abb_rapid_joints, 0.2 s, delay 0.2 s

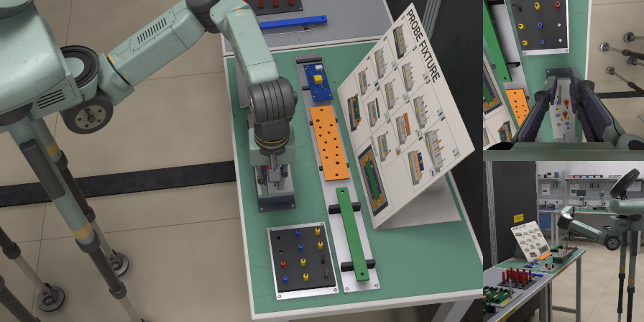R joints -2 112 77 102 65 98 11, 503 -373 950, 0 1 -100, -90 43 0, 20. Torso joints 571. Camera 201 -952 1918, 23 55 -81, 89 -45 -6
MoveAbsJ [-2.1,112.4,76.7,101.7,65.0,97.9,11.3], vmax, fine, tool0;
g_MoveTo 19.8;
Set_torso [571.2];

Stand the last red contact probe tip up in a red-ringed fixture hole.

MoveAbsJ [11.0,109.3,84.4,94.9,70.1,93.4,10.5], vmax, fine, tool0;
